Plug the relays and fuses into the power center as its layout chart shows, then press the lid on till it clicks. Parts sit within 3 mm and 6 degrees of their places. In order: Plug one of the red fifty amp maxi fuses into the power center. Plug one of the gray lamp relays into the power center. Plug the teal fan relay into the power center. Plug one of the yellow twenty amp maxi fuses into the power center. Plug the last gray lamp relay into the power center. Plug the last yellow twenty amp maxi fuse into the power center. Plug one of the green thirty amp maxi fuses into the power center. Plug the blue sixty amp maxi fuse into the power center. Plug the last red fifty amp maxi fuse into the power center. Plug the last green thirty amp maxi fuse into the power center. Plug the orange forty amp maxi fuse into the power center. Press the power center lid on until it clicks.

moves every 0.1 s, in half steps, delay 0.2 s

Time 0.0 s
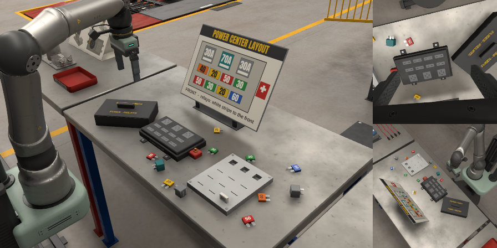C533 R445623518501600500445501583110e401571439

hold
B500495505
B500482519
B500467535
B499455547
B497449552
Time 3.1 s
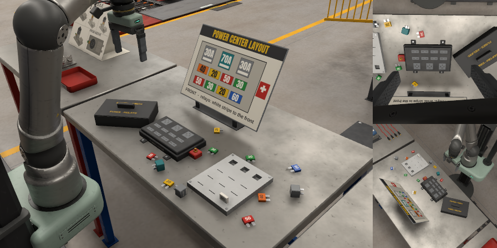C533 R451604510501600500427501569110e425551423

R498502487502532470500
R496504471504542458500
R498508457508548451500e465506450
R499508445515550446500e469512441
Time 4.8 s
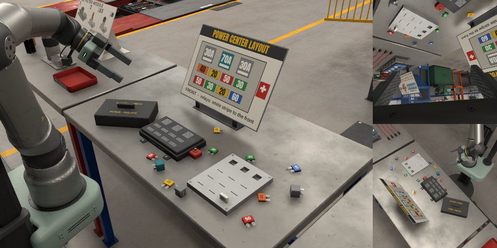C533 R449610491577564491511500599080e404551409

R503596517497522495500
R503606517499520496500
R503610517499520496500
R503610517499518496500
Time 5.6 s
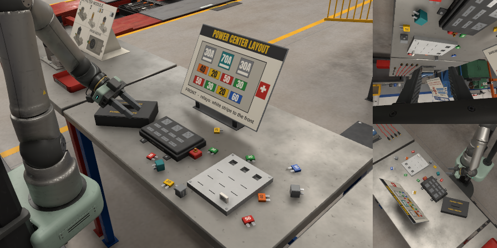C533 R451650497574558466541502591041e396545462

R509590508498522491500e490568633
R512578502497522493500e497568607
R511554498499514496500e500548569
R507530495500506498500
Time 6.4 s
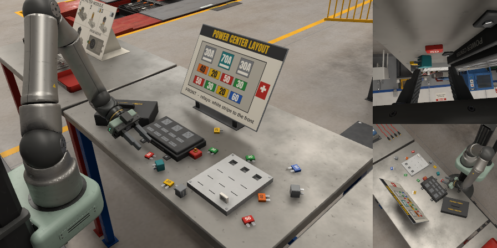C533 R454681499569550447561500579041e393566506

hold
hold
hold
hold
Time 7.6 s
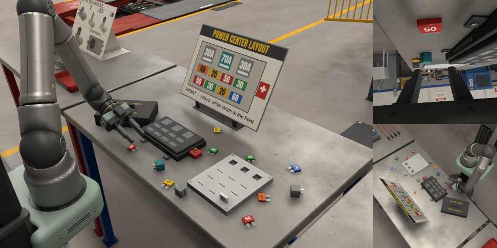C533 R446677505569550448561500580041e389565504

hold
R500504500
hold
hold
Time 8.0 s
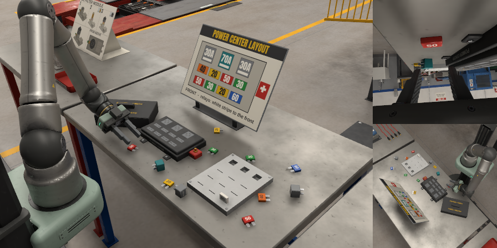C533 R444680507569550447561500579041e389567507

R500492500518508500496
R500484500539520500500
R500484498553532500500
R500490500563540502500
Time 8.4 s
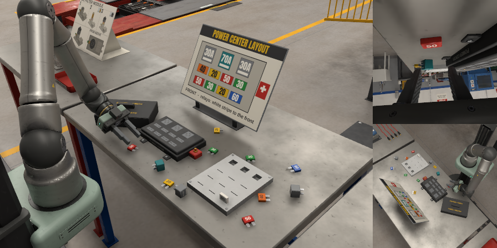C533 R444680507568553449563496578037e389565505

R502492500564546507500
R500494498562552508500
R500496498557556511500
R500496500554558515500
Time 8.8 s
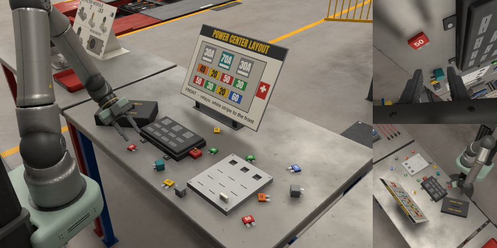C533 R444677507552575460582468548037e394555489

R500498498550562516500
R500498498545562519500
R500500500540564522500
R500500500536564525500
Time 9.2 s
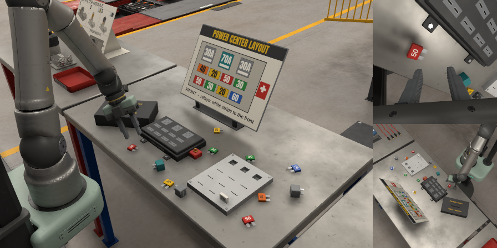C533 R444676506529593477594468491037e400549474

R500502500529562528500
R500502498525560529500
R500502500522560531500
R498502500519562536500
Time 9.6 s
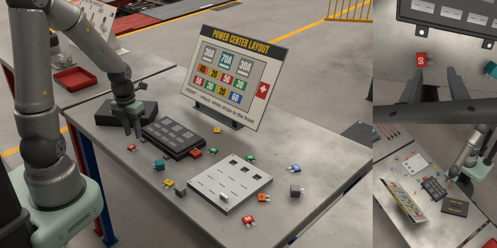C533 R444676506504600496581494441037e405547466

R500504500516564542500
R500506500511564545500
R498506502507564548500
R500504502504562552500
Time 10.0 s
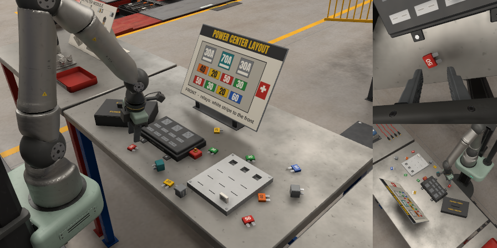C533 R444677506479597515541522412037e411548467

R500504500499558555500e561530541
R498506500495556558500
R498508502490552559500
R498508502490546561500
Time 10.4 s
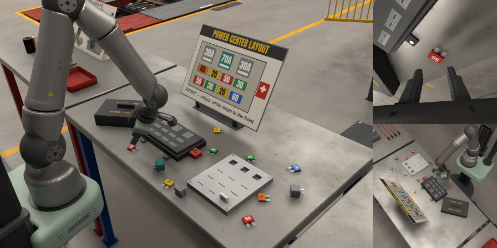C533 R444678506455583533485530406037e423553474

R498506502490536551500
R498506502491524535500
R498504502496512518500
hold
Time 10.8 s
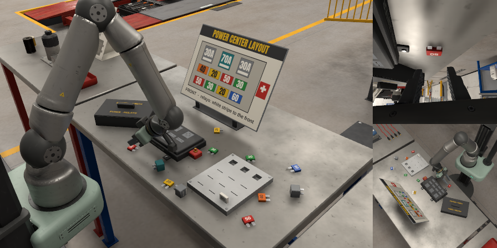C533 R443680507437562547445507417037e439563481

hold
R498500500
hold
hold
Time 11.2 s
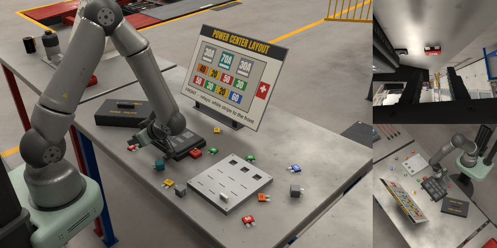C533 R443680507435558550440501420037e442565483

R500492500503488484504
R498486502509476465500
R496486501512466449500
R498488502512456441500
R495490503508448440500
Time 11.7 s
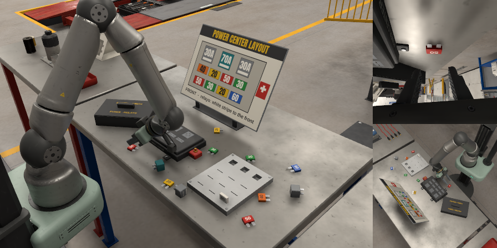C533 R443678507440567545452515414041e432558478

R493492505503444442500
R493494507501440443500
R493496507498438447500
R493496507493436452500
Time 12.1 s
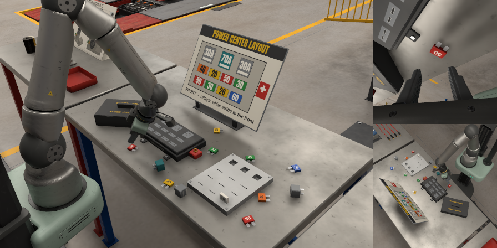C533 R441676508461588528501531405041e416550469

R491496506489436455500
R490498508485438460500
R490500508483440464500
R492500509480440467500
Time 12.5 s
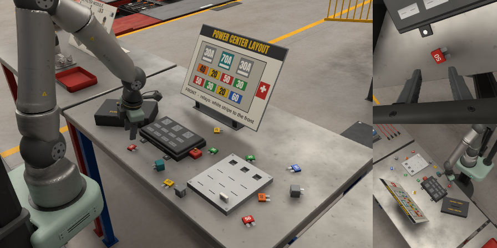C533 R439675509486599509556515418041e406547465

R491500506475438471500
R493502507469436471500
R491504506462436474500
R493504507458436477500
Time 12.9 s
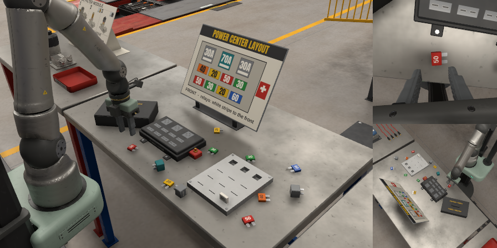C533 R438675511507600494585491448041e402547466

R495504507455436479500
R493504505451438482500e467524565
R493506505446440485500
R495508503443444491500
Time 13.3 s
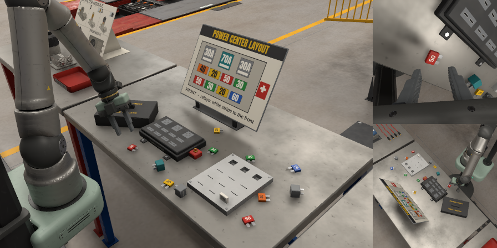C533 R436676513533591474594466502041e398550478

R498508502440448492500
R500508500436452493500
R500510500435458497500
R504512499447470498500
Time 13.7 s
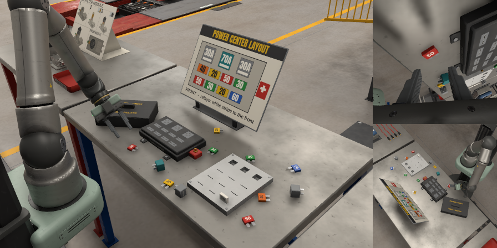C533 R435678513556572458578472556041e391558494

R505512497464480499500
R503508496482490500500
hold
hold
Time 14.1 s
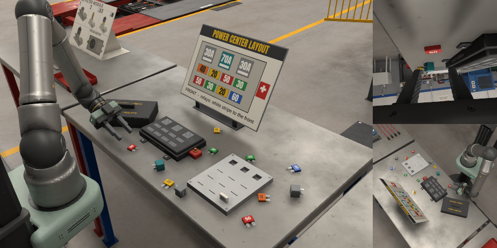C533 R436680513569550448560500580041e387568508

hold
R509520494
R517540487500502498500
R517540487
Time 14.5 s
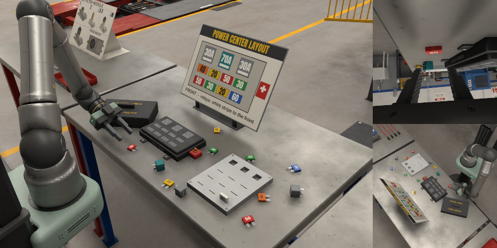C533 R436681513569550448560500580041e387568508

R515532489
R512522492
R507514495
R503506496
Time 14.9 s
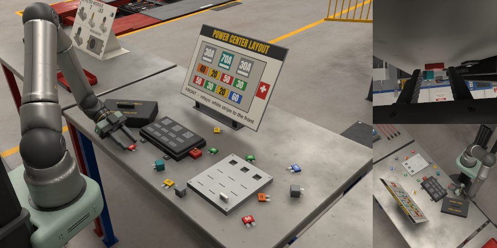C533 R440689510569549447561500580041e388575514

hold
R500502498500500500460
hold
R502502500
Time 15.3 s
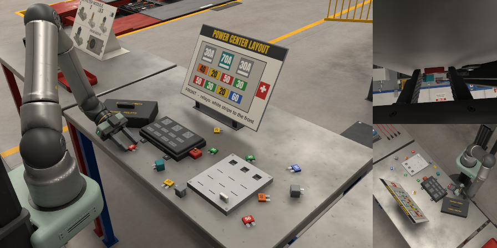C533 R440690509569549447561500579028e388575515

hold
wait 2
R502490500
R504474501504500501500
R506454499515504497500
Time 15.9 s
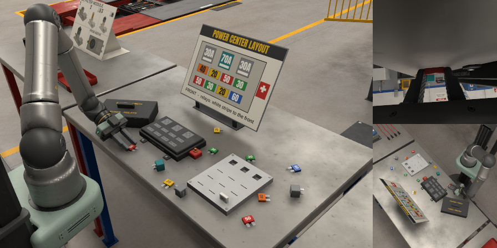C533 R440690509569549447561500580028e388575515

R510444502530510492500
R520450504551516488500
R528460504568522487500
R536468505573526490500
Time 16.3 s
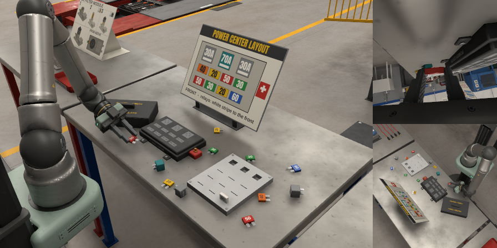C533 R442680510569556453564484575028e389566505

R543474509573530494500
R549478510572534498500
R553480511571536500500
R557484509570536506500
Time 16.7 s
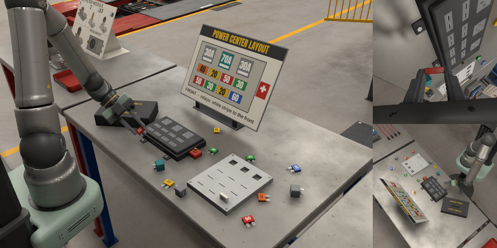C533 R452672512564573477576443532028e394552483

R557490509569538510500
R555494509567542513500
R549498510564542519500
R543502509563542523500
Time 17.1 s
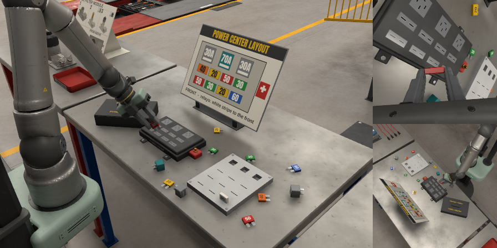C533 R463670513557582498581444483028e398548473

R538506505558542524500
R527508505546534523500
R518508504535526519500
R512510502526520515500
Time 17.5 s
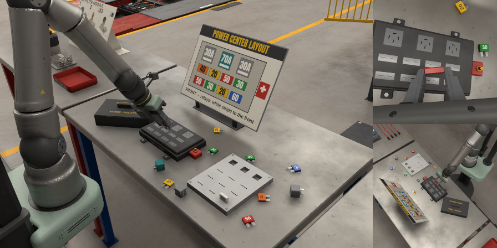C533 R472671515545587521575476438028e403547469

R507514504520516514500
R508518502514510511500
R502518500507504505500
R500514500
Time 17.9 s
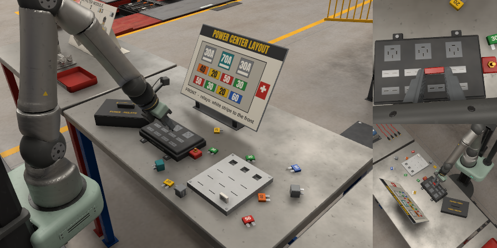C533 R475674516539587531566498425028e410548467

R500508500
hold
hold
hold
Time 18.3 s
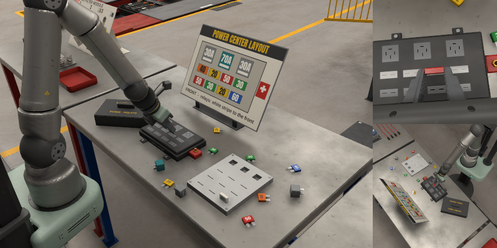C533 R475676516538587532565500424028e412549470

R502506500500502500500
R502512500
R500514500
R500514500
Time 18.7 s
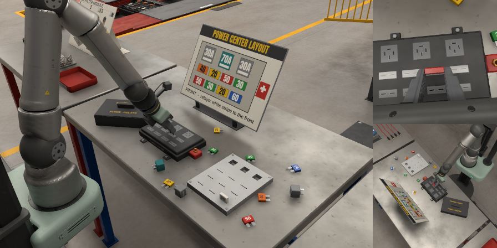C533 R475678516538587532565500424028e412550473

R500510500
hold
hold
R500510498
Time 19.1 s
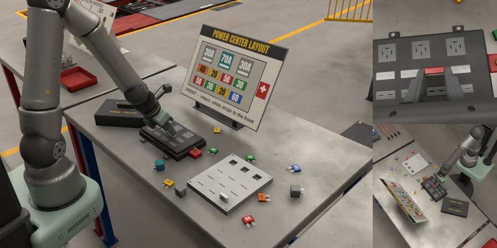C533 R475679516538587532565500424028e412551476

R500518498
R500522498
R500524498
R502522498
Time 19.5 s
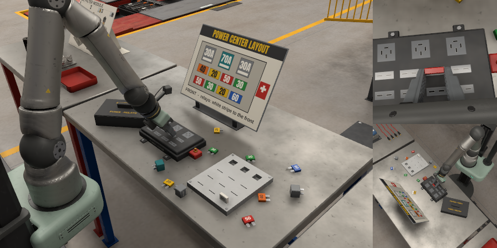C533 R475681516538586533565500424028e412552478

R500516498
hold
hold
R500506498
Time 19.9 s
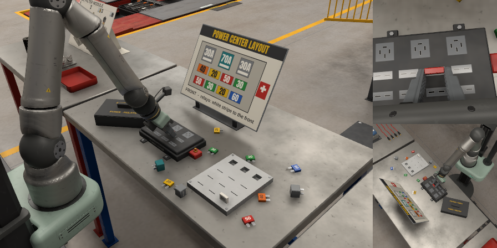C533 R475681516539586533565500424028e412552479

R500498498
hold
R500496498
hold
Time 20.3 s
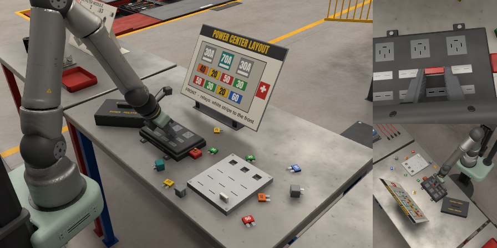C533 R476681516538587532565500424028e412552478

hold
R500496498500500500510
R500496498500500500507
R500498500
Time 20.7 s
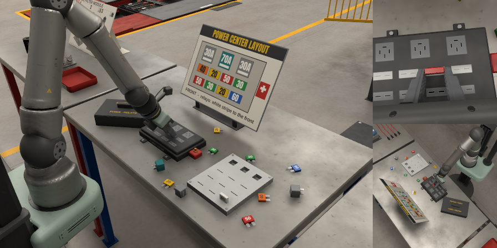C533 R476681516538587532565500424038e413552477

hold
hold
hold
R498484498
R495470497
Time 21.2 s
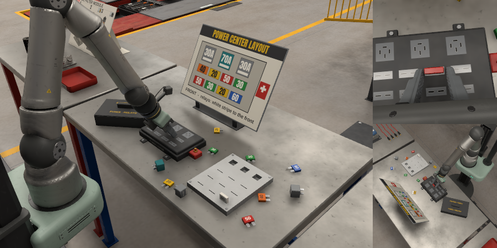C533 R476681516538587532565500424035e413551477

R493468495500498500500
R495474495498496500500
R499484494498496502500
R499490494498496502505
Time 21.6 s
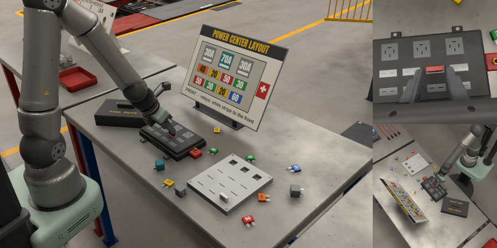C533 R475675515537587532566500425035e412548466

R501494496498496502500e517498467
R498496498498494502500e520498469
R503496496e516500473
R501496496498496500500e513500474
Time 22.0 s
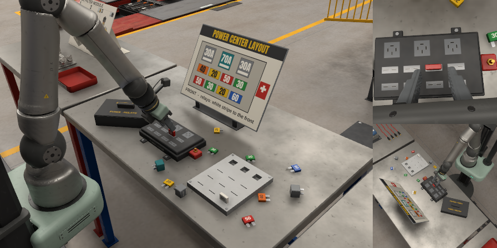C533 R474673514536588532568499426040e414547461

R499496494498494500500
R499496494498492502500
R500496492496490501500
R503494486496486501500
